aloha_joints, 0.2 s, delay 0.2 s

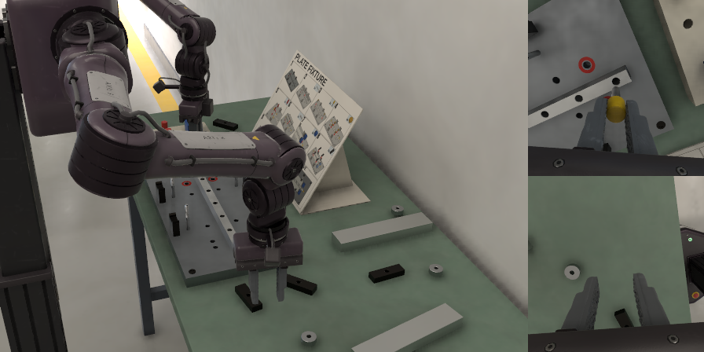R joints 95 97 -118 121 -71 -12 -149, 297 -411 167, 0 0 -100, -99 17 0, 34. L joints 82 66 -113 121 -65 -18 111, 340 262 130, 0 0 -100, 51 86 0, 18. Torso joints 917. Base. Camera -20 -1312 963, 28 82 -50, 95 -33 0
[1.436, 1.145, -1.971, 2.106, -1.134, -0.307, 1.936, 0.16, 1.661, 1.698, -2.055, 2.110, -1.233, -0.210, -2.595, 0.31, 0.917, 0.000, 0.000, 0.000]

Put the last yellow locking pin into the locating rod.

[1.434, 1.133, -2.017, 2.085, -1.084, -0.321, 1.916, 0.00, 1.658, 1.695, -2.058, 2.107, -1.228, -0.211, -2.596, 0.31, 0.919, 0.000, 0.000, 0.000]
